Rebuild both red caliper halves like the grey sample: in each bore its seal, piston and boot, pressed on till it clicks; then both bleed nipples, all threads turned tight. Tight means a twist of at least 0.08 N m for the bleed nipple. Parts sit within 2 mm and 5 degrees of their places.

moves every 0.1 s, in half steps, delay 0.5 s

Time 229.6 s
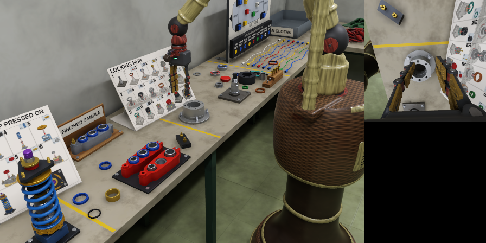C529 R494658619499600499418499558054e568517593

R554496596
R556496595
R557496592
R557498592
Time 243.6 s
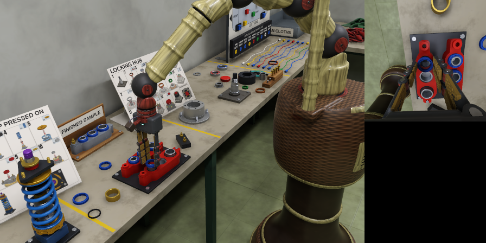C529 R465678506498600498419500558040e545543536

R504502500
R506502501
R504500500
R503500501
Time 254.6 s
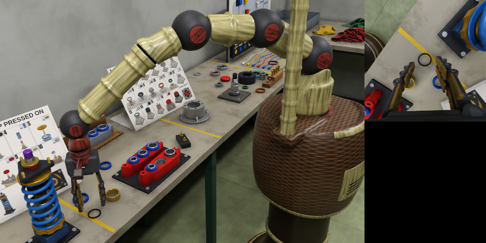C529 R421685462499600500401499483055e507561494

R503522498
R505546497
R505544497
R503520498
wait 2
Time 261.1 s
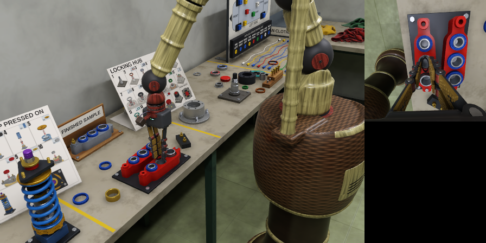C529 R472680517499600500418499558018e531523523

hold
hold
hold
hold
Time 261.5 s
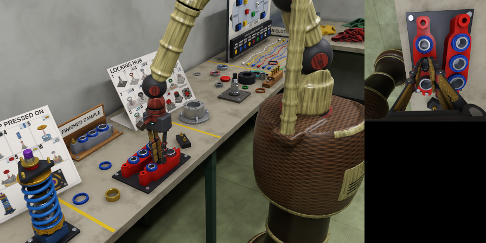C529 R473682517499600500418499558018e530524522

hold
hold
R503492501
R503488501
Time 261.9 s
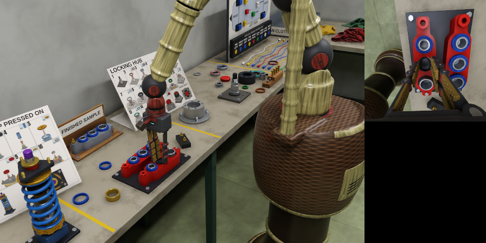C529 R472682517499600500418500558039e530524522

hold
R502494499
hold
hold
R503496501501500502483
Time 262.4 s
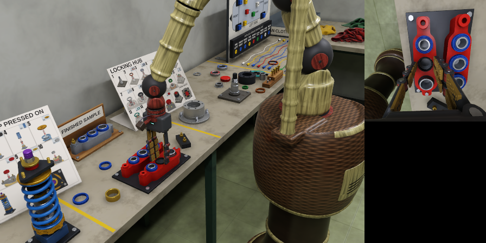C529 R472681517499600500418500558043e531524523

hold
hold
hold
hold
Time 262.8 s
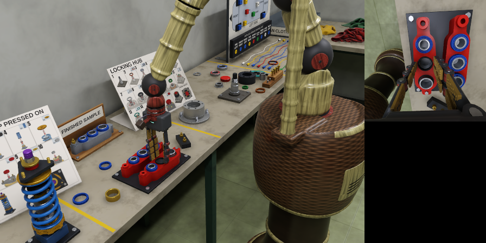C529 R472681517499600500418500558044e531523523

hold
hold
hold
hold
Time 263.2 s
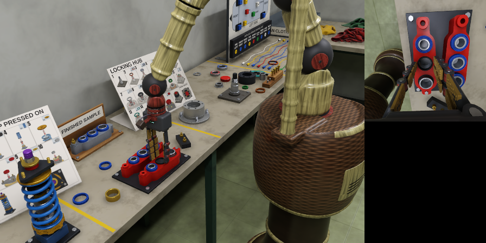C529 R472681517498600500418499558040e531523522

R503502501
R503506501
R504510500
R503514498
R502520499
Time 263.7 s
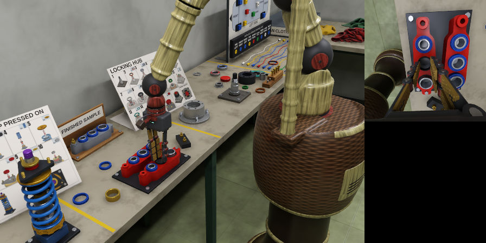C529 R472681517498600500418499558027e531523522

R502522499
R503524501
R503522501500500500504
R504508500
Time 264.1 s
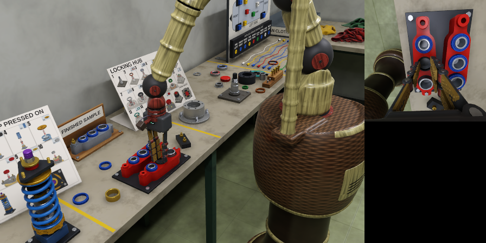C529 R472682517498600500418499558026e530524522

R503490498501500502527
R503460498
R504436500
R508450502
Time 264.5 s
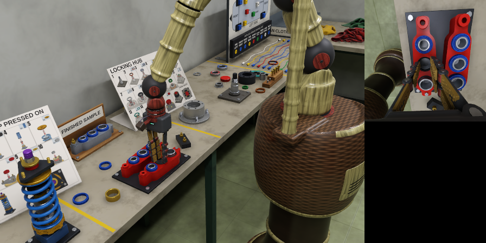C529 R472682517499600500418500558027e529525522

hold
R503498501
hold
hold
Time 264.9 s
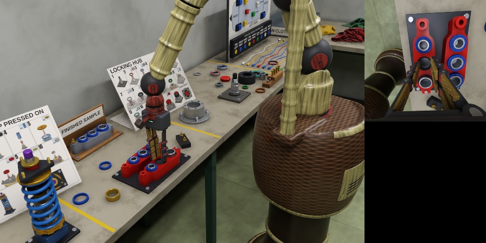C529 R472675516499600500418499558034e534520523

hold
hold
hold
R504468502500504500495
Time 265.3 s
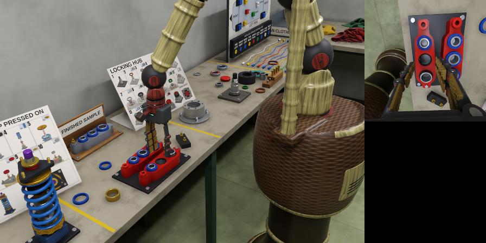C529 R472673517499600500418499558054e535519523

R511438510500510500500
R527424533500512500500
R547432553500514500500
R559456572500514500500
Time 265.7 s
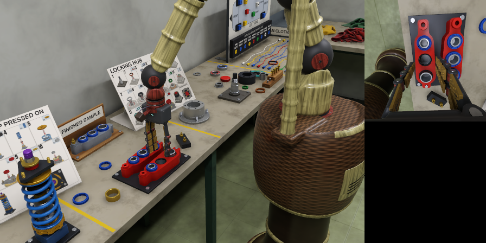C529 R473673517499600500418499558054e535519523

R567482581499514498500
R569496585501516497500
R569496585502516499500
R571498585502514499500
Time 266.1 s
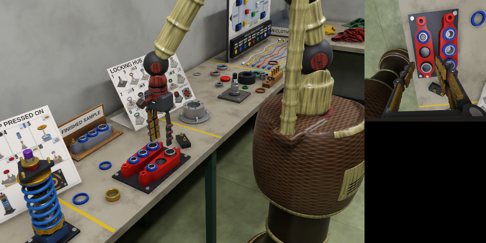C529 R478660523498600500424499565051e546509527

R571498585502514499500
R570498586502514499500
R570498586502514499500
R570498586502514499500
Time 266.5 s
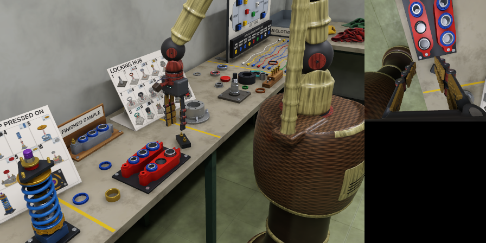C529 R492658541498600499432499573049e556504535

R570498583502516499500
R570498583502516499500
R571498585502514499500
R568496587503514498500
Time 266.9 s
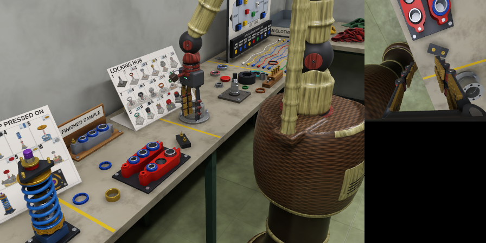C529 R507658560498600499440500580049e564502543

R568498587503514498500
R570498586502514499500
R571498588502514499500
R571498588502514499500
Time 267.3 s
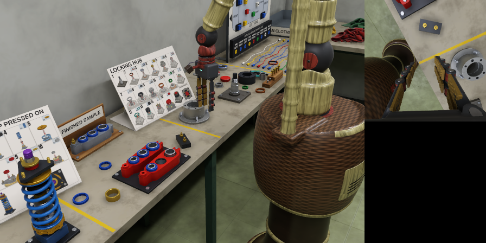C529 R522658579498600499449500586049e572500550

R570498586503516498500
R570498586502516496500
R570498586501514497500
R569498589502514499500
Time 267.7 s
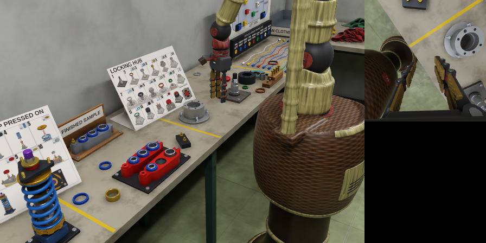C529 R537658597498600499459500591049e578500558

R569498589503514498500
R570498586503514498500
R570500586502514499500
R570498586502514499500
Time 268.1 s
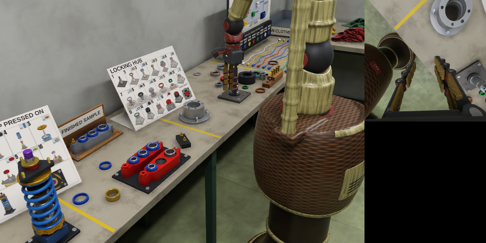C529 R552658616498600499470501595049e584502567

R568498587501514497500
R566498591501516497500
R563498590502516499500
R559498593503514498500
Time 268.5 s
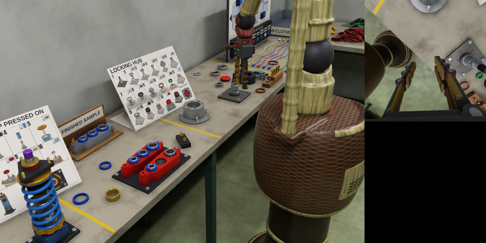C529 R567658635498600499480500598049e589504576

R554498596503514498500
R549498599502514499500
R545498599502514499500
R542498599501514497500
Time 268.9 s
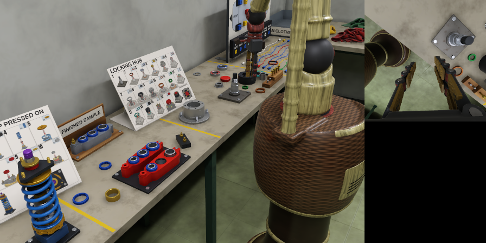C529 R581658654498600499492501600049e595509587

R539496601502514499500
R533496602502514499500
R530498602502516499500
R526498604503516498500
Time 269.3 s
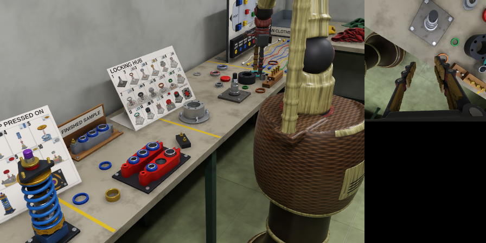C529 R592658675498600499503501600049e600516600

R526498604503514498500
R528502603503514501500
R528512598503514501500
R521540583502514499500
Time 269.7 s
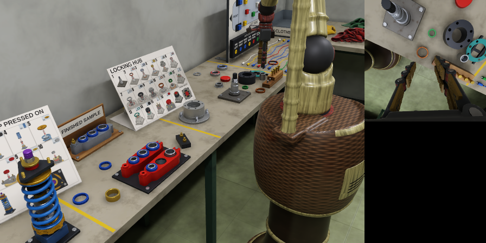C529 R600658698498600498514502599049e604528613

R516566563502514499500
R509576534502512499500
R505566511504510500500
R499540498504506500500
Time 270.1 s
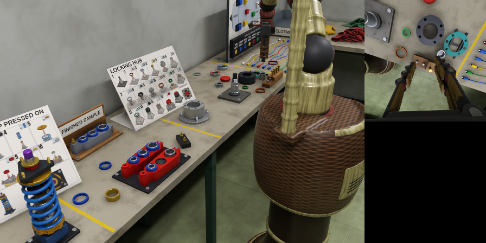C529 R606659721498600499525502597049e607544626

R499518494
R500504496502502499500
hold
R499498498
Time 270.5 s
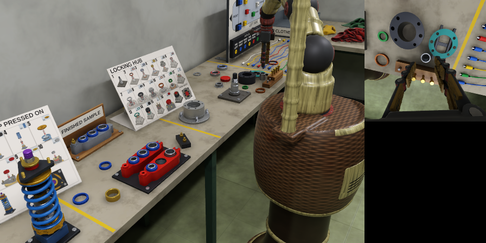C529 R609675731499600499534502594049e608562634

hold
hold
hold
R499494494
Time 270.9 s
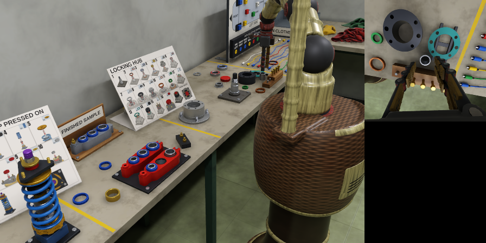C529 R609677730499600500535501594049e608563635

R497494492
hold
hold
hold
R499520498
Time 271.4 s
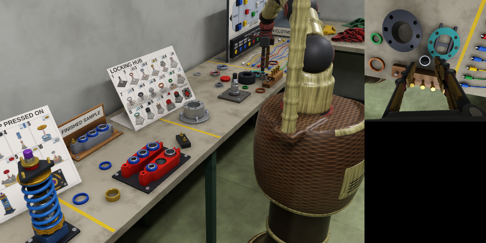C529 R608678731499600500535501594049e608563635

R497542499
R497540499
R500516500
R501500497
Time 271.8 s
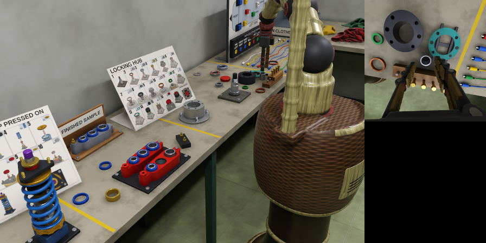C529 R608677730499600500535501594049e608563634

hold
hold
R501496497500500500476
hold
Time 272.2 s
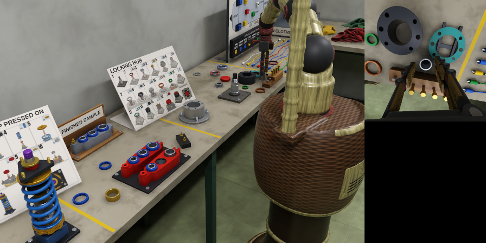C529 R608685731499600499535501594049e608568636

hold
hold
hold
hold
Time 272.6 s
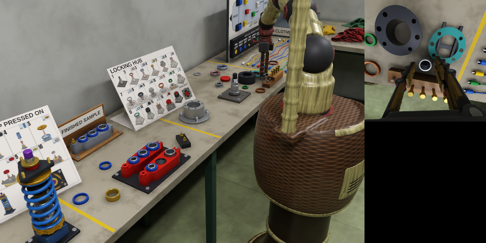C529 R608685730499600500535501594049e608568636

hold
hold
hold
R498496497501500502490
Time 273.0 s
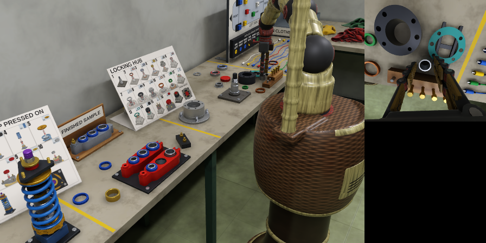C529 R608685731499600499535501594037e608568636

R498494497
R500484496
R501470497
R501448497
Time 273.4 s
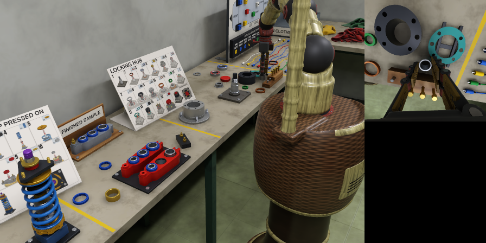C529 R608685731499600499535501594032e608568636

R501438497
R501456497
R500484496
hold
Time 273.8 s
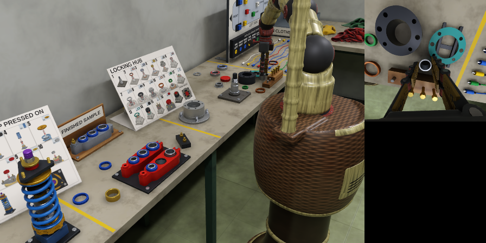C529 R608684730498600500535501594032e608566635

hold
hold
hold
R500464504500496500500
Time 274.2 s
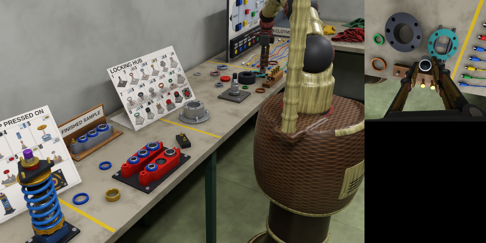C529 R608675730498600500535501594032e608562634

R499434514500490500500
R499404517502488499500
R495398503500488500500
R487408468500486500500
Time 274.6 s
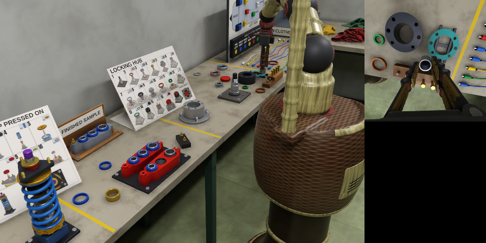C529 R608675731498600500535501594032e608562634

R479434428500486500500
R474464401500486500500
R473484392500486500500
R472496390497486499500
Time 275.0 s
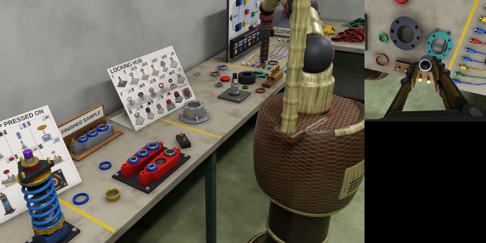C529 R608661734499600500529500596032e607556633

R472496393497486499500
R472496393498486501500
R471496391498486501500
R466494392498486501500
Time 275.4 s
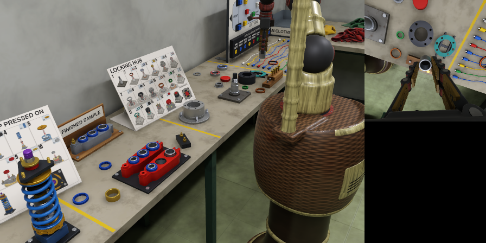C529 R603650718499600501518499598032e605534619

R462496392497486499500
R456496395497486499500
R452496400498486501500
R449496402498486501500
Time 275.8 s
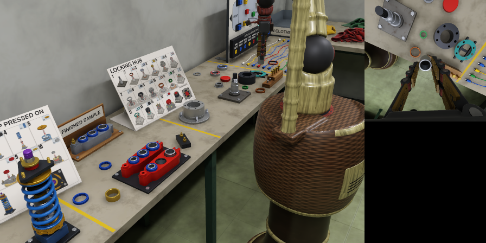C529 R597650695499600501508499600032e602520605

R445496403498486501500
R441496405498486501500
R439494408498486501500
R437496410498486501500
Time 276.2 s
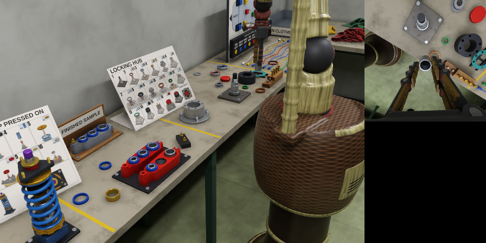C529 R588650672499600501497499600032e598511591

R435496411498486501500
R433496410498486501500
R433494410498486501500
R434494412498486501500
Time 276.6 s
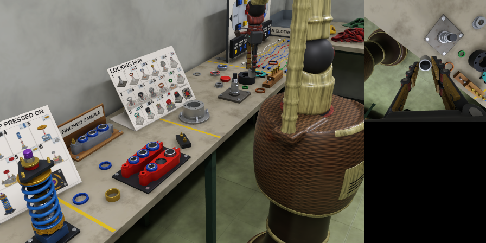C529 R575650652499600500486499599032e593505579

R435496413498486501500
R435498413498486501500
R435496413498486504500
R434496412498486504500
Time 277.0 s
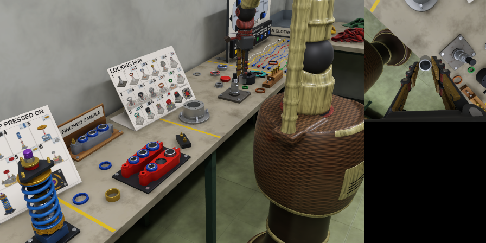C529 R561650632499600500476500597032e588501568

R434496412498486501500
R435496413498486501500
R433496414497488502500
R435496413497488502500
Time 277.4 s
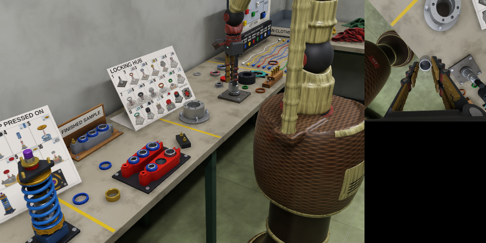C529 R546650613500600500465500594032e584499558

R435496413498486501500
R435494413499486503500
R432496413497486502500
R432496413497486502500
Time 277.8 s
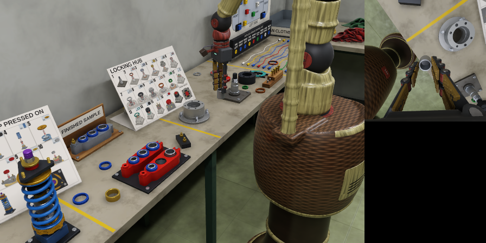C529 R532650594500600500455500590032e580498551

R432496413497486502500
R435496413497486502500
R433496414498486501500
R432496413498486501500
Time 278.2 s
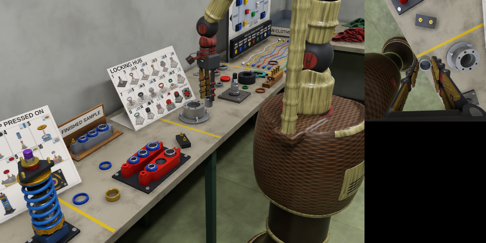C529 R517650574500600500446499584032e574498544

R431494411497486502500
R434494412497488502500
R432496413499488503500
R432500413499486503500
